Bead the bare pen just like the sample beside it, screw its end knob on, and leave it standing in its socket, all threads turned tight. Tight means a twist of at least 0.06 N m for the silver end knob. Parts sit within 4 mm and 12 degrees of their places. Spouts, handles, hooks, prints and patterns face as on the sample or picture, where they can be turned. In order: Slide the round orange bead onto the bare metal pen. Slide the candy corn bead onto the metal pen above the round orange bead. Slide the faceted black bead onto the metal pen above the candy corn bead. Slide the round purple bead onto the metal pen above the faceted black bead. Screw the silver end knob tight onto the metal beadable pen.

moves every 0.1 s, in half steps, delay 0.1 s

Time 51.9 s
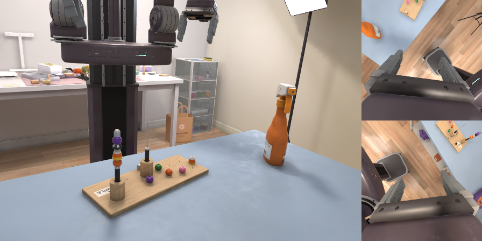C517 R422497473533592482512477404094e391409540 L512506485484591463409501542094e489410549

hold
B504500503
B515500510
B530500520
B543501529
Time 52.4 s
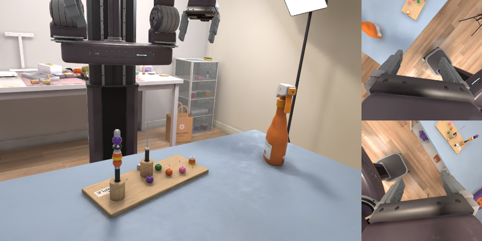C517 R426497468534592482515476404094e394409533 L516505483485591462408502539094e492410544

B552502536
B557502539
B558501540
B555501538
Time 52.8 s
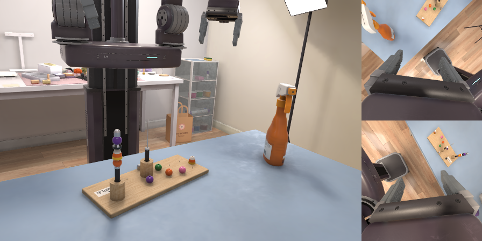C517 R445497446535593487525477406094e403409513 L533506470489592461405501530094e500410533

B546501532
B536501525
B522501516
B509500506
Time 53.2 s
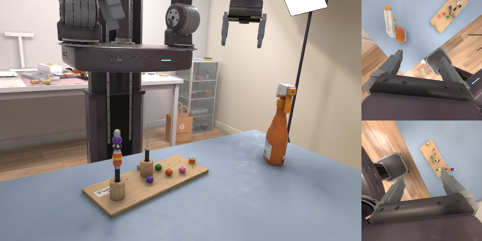C517 R464498429536593490534477409094e417409490 L548506461492592461402501521094e510410520

R494496509 L494496509
hold
hold
hold
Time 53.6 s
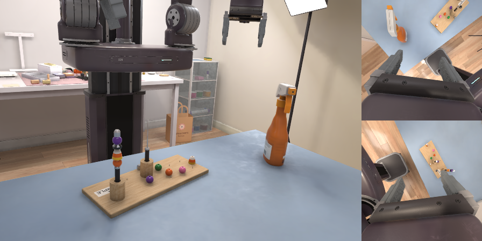C517 R462497431537592490534476409094e417409489 L547506463493591460402501521094e511410520

hold
hold
hold
R498498502500498500460
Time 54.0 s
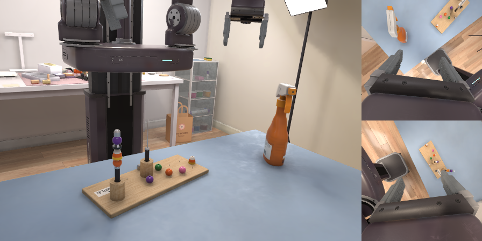C517 R463497430537593490534477409094e417409489 L548506462493592460402501521094e511410519

R502500500496494501460
R506504497493488504460
R508508498491480506470
R510508498487474507500
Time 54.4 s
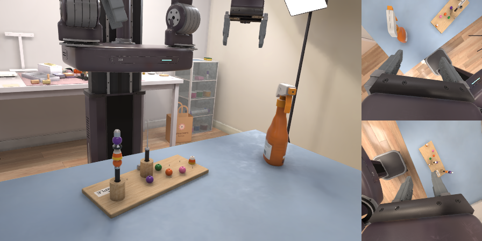C517 R464498430535593489541474412033e417409488 L548506462493592460402501521094e511410520

R510508500485470507500
R511510502483468507500
R510510500483468507500
R510508500483470507500
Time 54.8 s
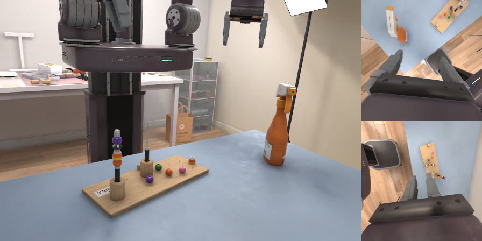C517 R466500430533593486561467428025e416409486 L548506462493592460402501521094e511410520

R511510502483470507500
R509510502485468507500
R509510502485468509500
R510510500483470509500
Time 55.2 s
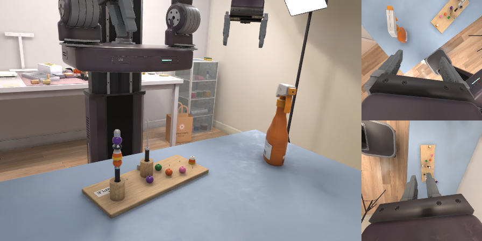C517 R468503430531593482578464449025e416409484 L548506462493592460402501521094e511410520

R510510500483470509500
R509510502485468509500
R510510500486468511500
R510510500486468511500
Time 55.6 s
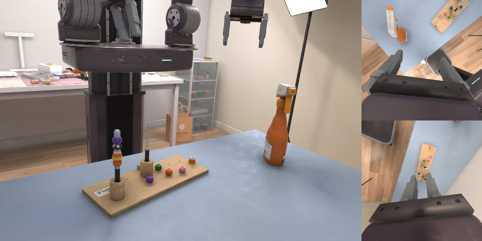C517 R471505430529593478590466474025e417408481 L548506462493592460402501521094e511410520

R510510500486468511500
R510510500486470511500
R510510500488470511500
R510510498488468511500
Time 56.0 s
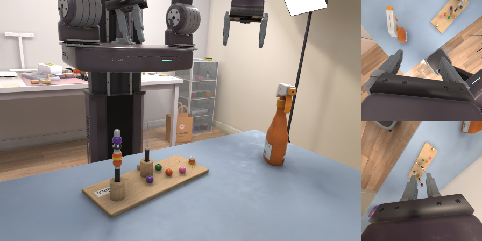C517 R473508430526593474596473500025e419408478 L548506462493592460402501521094e511410520

R510512498486468513500
R510512500486470513500
R510512500488470513500
R510512500488468513500
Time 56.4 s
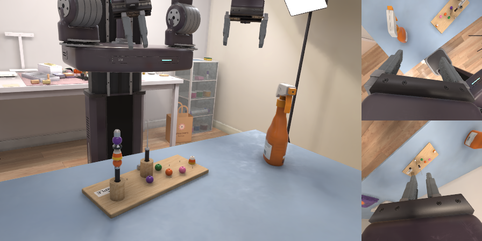C517 R476510429524593470595484525025e423408475 L548506462493592460402501521094e511410520

R510510498488470513500
R510510498489470514500
R508512498489468514500
R510512500487468515500
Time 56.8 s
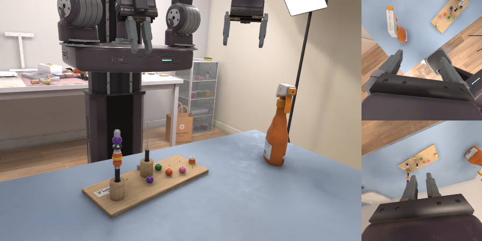C517 R478513429521592467587497548025e427409472 L548506462493592460402501521094e511410520

R508512500489470514500
R508512498489470514500
R508512498489470514500
R510512498491470516500
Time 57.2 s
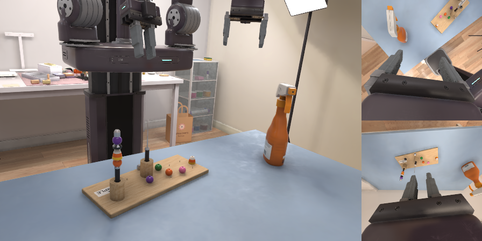C517 R481516428518591463571514569025e432410469 L548506462493592460402501521094e511410520

R510512498491470516500
R510512498489470516500
R508512498489470516500
R510512498491470516500
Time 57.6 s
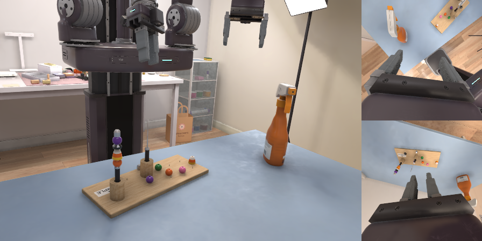C517 R483519428515590460553527580025e437411468 L548506462493592460402501521094e511410520

R509512496491470516500
R507514496491470518500
R508512498491470518500
R508512498491470518500
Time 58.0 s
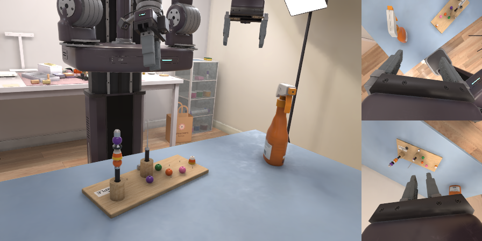C517 R486522427513589457529538588025e442413466 L548506462493592460402501521094e511410520

R509512496491470518500
R509514496491470518500
R510514498493472518500
R508512498494472520500
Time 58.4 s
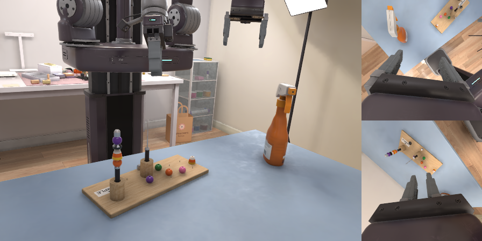C517 R488525426510588453499547588025e450416465 L548506462493592460402501521094e511410520

R507512496492470520500
R509514496492470520500
R507514496494472520500
R507512496493474518500
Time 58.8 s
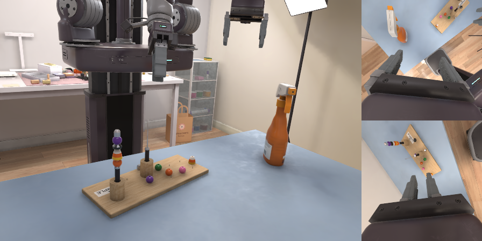C517 R490528425507586450475550583025e455418464 L548506462493592460402501521094e511410520

R504506499496484511500
hold
hold
R498500500
R500500500500498500500
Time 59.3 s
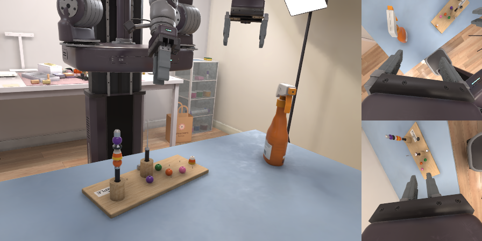C517 R491530425506586449464550579025e458420463 L548506462493592460402501521094e511410520

R504506497498488509500
R507512495495476517500
R509514496494472522500
R509514496494472522500
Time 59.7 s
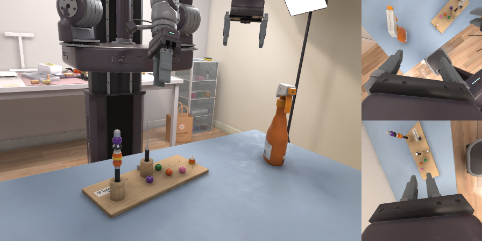C517 R493531424505585448453548574025e461421463 L548506462493592460402501521094e511410520

R507514496494472522500
R507514496494472522500
R507514496494472522500
R509514496496472521500
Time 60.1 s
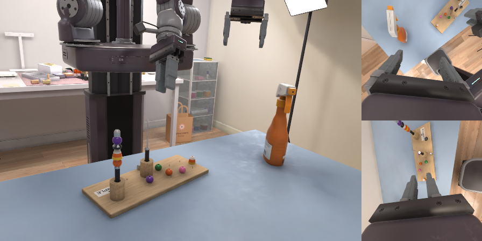C517 R495535424502583444431541559025e467425463 L548506462493592460402501521094e511410520

R509514494496472523500
R507514495496472523500
R507514496496472523500
R507514496496474523500
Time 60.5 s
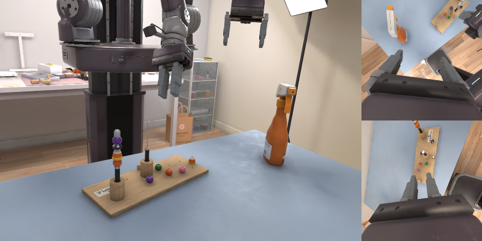C517 R497538422499581442414529541025e473428462 L548506462493592460402501521094e511410520

R507514495496474523500
R509514494496474523500
R509514496496474521500
R506512497498476519500
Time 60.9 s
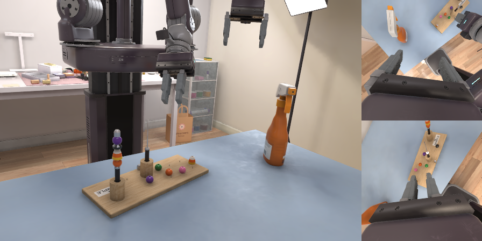C517 R500542421496579439403512522025e478433462 L548506462493592460402501521094e511410520

R504510497499484515500
R502506498498490511500
R500502500499494504500
hold
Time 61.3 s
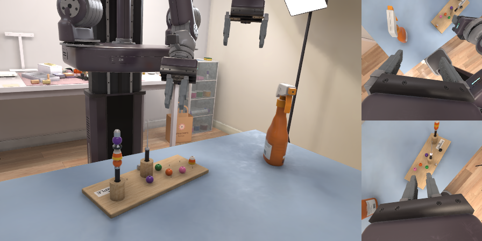C517 R501544420495577437400500509025e481436462 L548506462493592460402501521094e511410520

R498498500500500500500
hold
hold
hold
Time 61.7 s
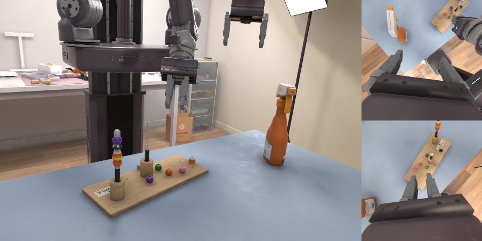C517 R502544420495577437400500508025e481436462 L548506462493592460402501521094e511410520

R496498501
R497504494
R497518484
R496534470
R496550458
R496560448
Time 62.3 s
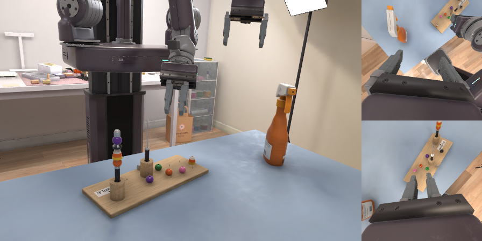C517 R501549417495577437400500508025e483440458 L548506462493591460402501521094e511410520

R495566442
R495564444
R494560450
R496546460500500498500
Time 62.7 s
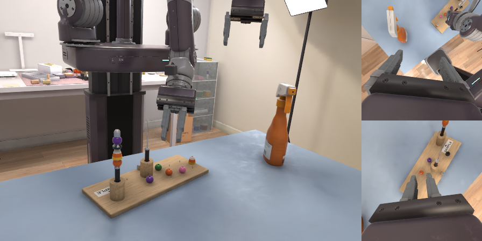C517 R501563404494577437400499508025e487453447 L548506462493591460402501521094e511410520

R497530472
R497518486
R499506496
hold
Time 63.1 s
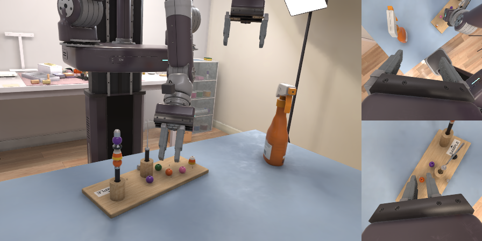C517 R501571397495577437400500508025e488461442 L548506462493592460402501521094e511410520

hold
R498498500
hold
hold
R496498501
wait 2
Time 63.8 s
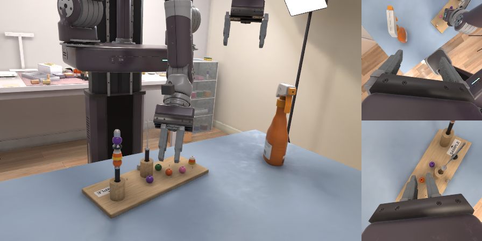C517 R501571397495577437400500508025e488460441 L548506462493592460402501521094e511410520

R498498500
hold
R498500500
R499514494
R500526488
R500528488
R500524492
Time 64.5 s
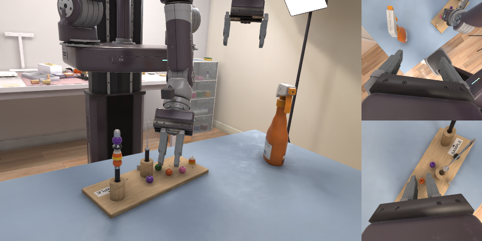C517 R501574395495577437400500508025e488464440 L548506462493592460402501521094e511410520

R497512496
hold
R498498500502500500500
hold
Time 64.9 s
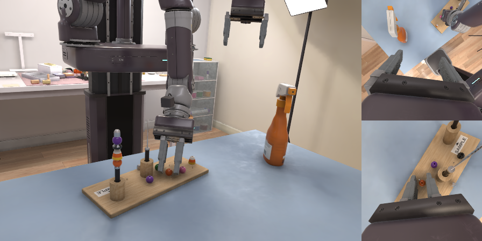C517 R501577394495577437400500508025e489467439 L548506462493592460402501521094e511410520

R498500500500500500488
hold
hold
hold
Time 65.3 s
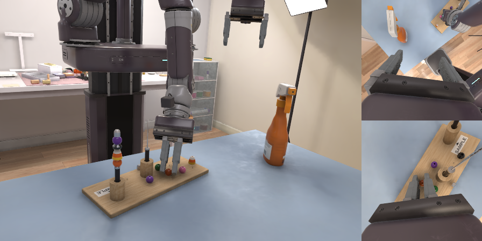C517 R501577394495577437400500508016e489467439 L548506462493592460402501521094e511410520

R498498502500500500497
hold
R498498500
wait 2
R498480500
R497458505
R489436518
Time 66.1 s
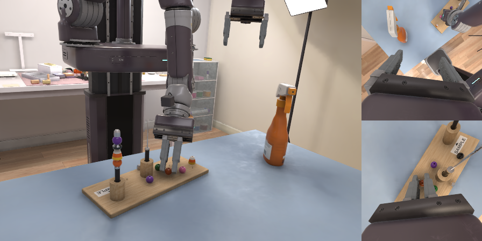C517 R501574394495577437400500508016e488463439 L548506462493592460402501521094e511410520

R479422531
R468414533500500500500
R463410528
R459414510
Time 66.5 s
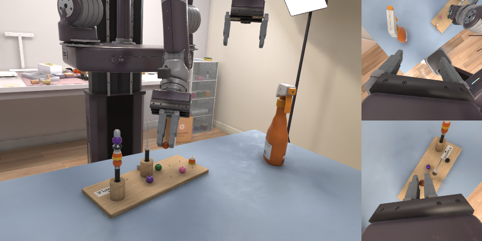C517 R497560400496578437400501507016e483449444 L548506462492592460402501521094e511410520

R462424493
R471442487
R480460490
R489480494
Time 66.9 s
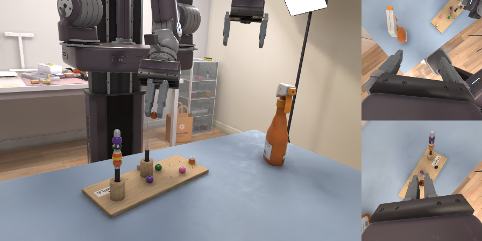C517 R489543400496578437400500507016e471433447 L548506462493592460402501521094e511410519

hold
hold
hold
hold
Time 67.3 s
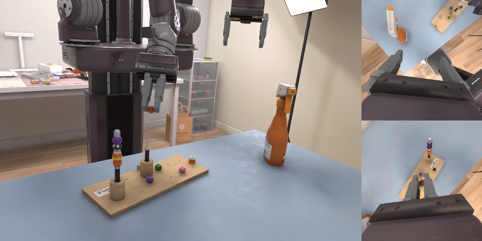C517 R488541399495578437400500508016e471432447 L548506462493592460402501521094e511410520

R496502489
R493504475
R493504473
R494506479
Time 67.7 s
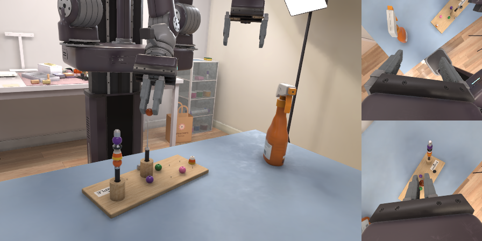C517 R488542395495578437400500508016e470434444 L548506462493592460402501521094e511410520

R496506489
R497504496
R498504502
R498504502
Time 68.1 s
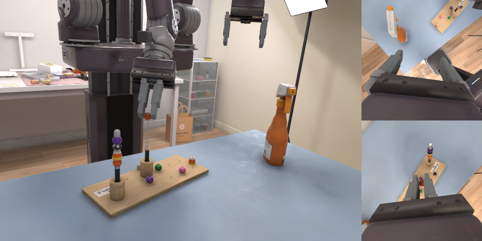C517 R487543393495577437400500508016e470435442 L548506462493592460402501521094e511410520

hold
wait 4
R498498502
hold
hold
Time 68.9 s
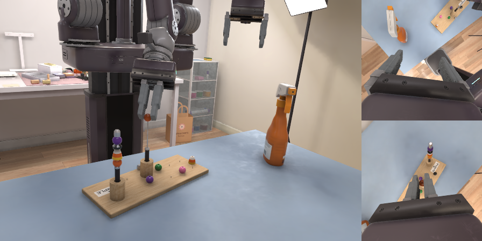C517 R487544393495577437400500508016e471435442 L548506462493592460402501521094e511410520

R498514502
R498530502
R498538500e523530483
R498542500 Le500500500
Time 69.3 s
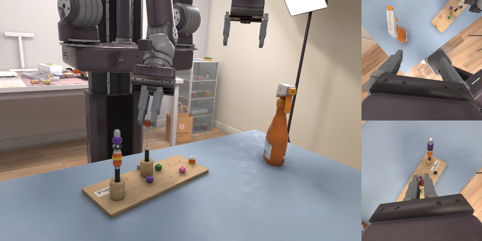C517 R488549393495577437400500508016e472438441 L548506462493592460402501521094e511410520

R498542502
R496540503
R496528503
R498520502
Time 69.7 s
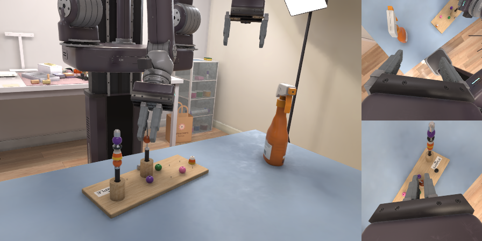C517 R488559393495577437400500508016e477448438 L548506462493592460402501521094e511410520

hold
R498502500500500500510
R498498500500500500509
hold
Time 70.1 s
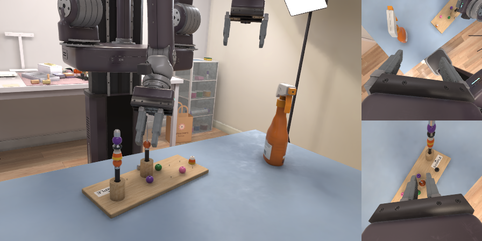C517 R488560393495577437400500508026e478449438 L548506462493592460402501521094e511410520

hold
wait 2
R499492515
R502486532
R511486547
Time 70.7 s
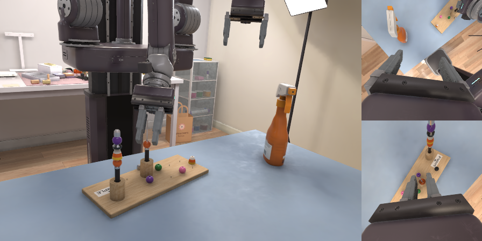C517 R488559395495577437400500508025e478448439 L548506462493592460402501521094e511410520

R525494554
R545512550
R561532543
R569540539
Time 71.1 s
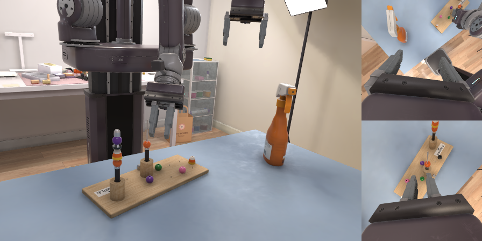C517 R496560406495577437400500508025e483448447 L548506462493592460402501521094e511410520

R569540539
R563536539
R554532534
R541524524
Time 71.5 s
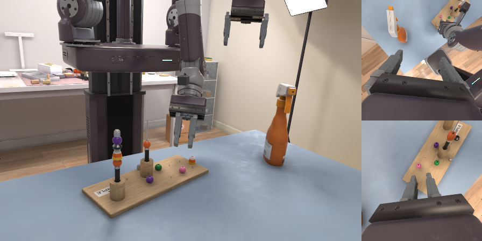C517 R512570416494577437400499508025e494460457 L548506462493592460402501521094e511410520

R525514513
R509506506
R500500502
R498498500
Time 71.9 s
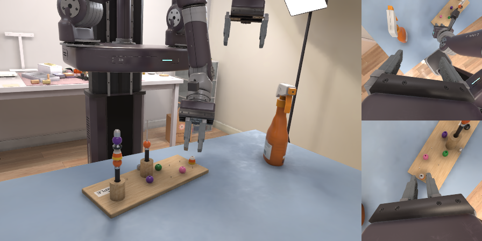C517 R516572418495578437400500508025e496463459 L548506462493592460402501521094e511410520

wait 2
R496506493
R495516487
R495522483
R497520482
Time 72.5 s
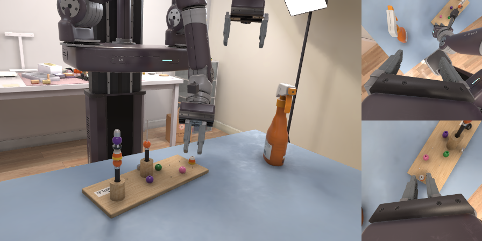C517 R516574416495578437400500508025e496465457 L548506462493591460402501521094e511410520

R495516487
R498508490
R497502496
hold
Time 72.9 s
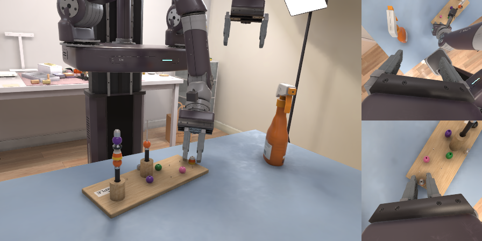C517 R515577413495578437400500508025e496468455 L548506462493592460402501521094e511410520

hold
hold
R498500500500498500490
hold
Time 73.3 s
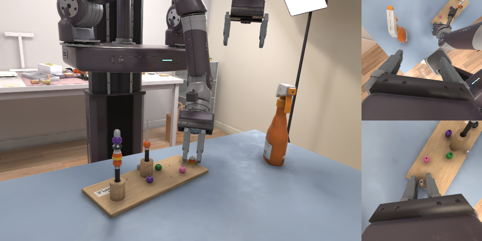C517 R515578413495578437400500508025e496468455 L548506462493592460402501521094e511410520

hold
hold
R498498500500500500497
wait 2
R498480500
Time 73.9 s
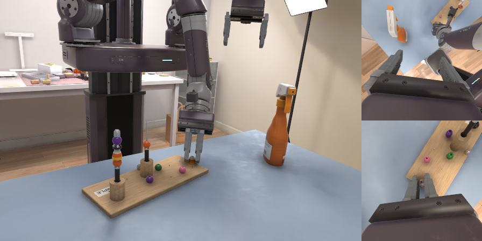C517 R515578413495578437400500507018e496469454 L548506462493592460402501521094e511410520

R494460499
R480444492
R462434483
R446430476
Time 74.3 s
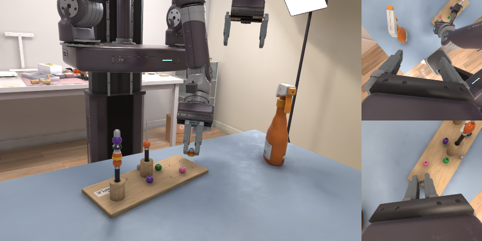C517 R514570412496578437400500507018e494461454 L548506462493591460402501521094e511410520

R437430472
R435430468e455430476 Le500502500
R433432470500502500500
R437436472
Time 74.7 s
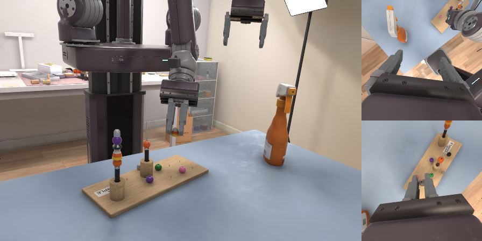C517 R501555406496578437400500507018e484445450 L548506462492591460402501521094e511410520

R446442474
R458456482
R471472489
R487486494
